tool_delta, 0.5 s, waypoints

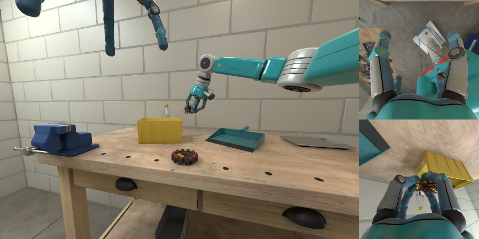R 69 24 591, -24 90 37, -89 -35 28, 12, tips 0 -9 122, 15 0 122, 0 17 121, -17 0 122. L -90 -102 172, 0 100 0, 85 0 52, 126, tips 0 73 123, 73 0 123, 0 -73 123, -73 0 123. Camera 202, 0 12 99, 100 0 0

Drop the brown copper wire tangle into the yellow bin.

R485613548477476521497t500501500i499500500m500498499r502500499 L500500500
